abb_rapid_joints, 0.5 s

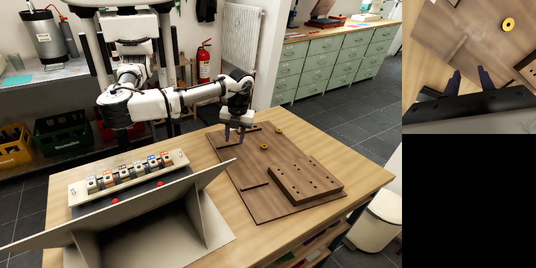R joints 19 91 -86 115 93 -93 -46, 588 274 90, -1 0 -100, 61 79 -1, 40. Torso joints 666. Base. Camera 1137 -43 579, -76 26 -60, 33 94 -1
MoveAbsJ [19.5,90.9,-86.4,115.2,93.0,-93.0,-46.4], vmax, fine, tool0;
g_MoveTo 40.4;
Set_torso [665.7];
Set_base [0.0,0.0,0.0];

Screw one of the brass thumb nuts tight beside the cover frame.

MoveAbsJ [1.2,90.0,-88.4,97.2,90.6,-91.6,-60.1], vmax, fine, tool0;
Set_torso [661.8];
